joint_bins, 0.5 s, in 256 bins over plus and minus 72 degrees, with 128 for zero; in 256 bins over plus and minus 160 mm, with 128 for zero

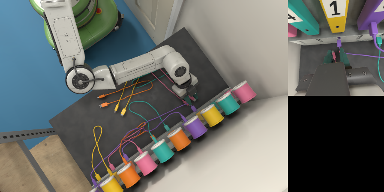R joints 32 63 -104 104 25 -74 78, 921 172 76, 60 6 -80, 10 -100 0, 26. Torso joints 440. Base. Camera 877 -49 1124, -8 6 -100, 58 81 0

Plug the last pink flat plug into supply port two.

128 129 124 128 137 135 117 70 127 128 128 128
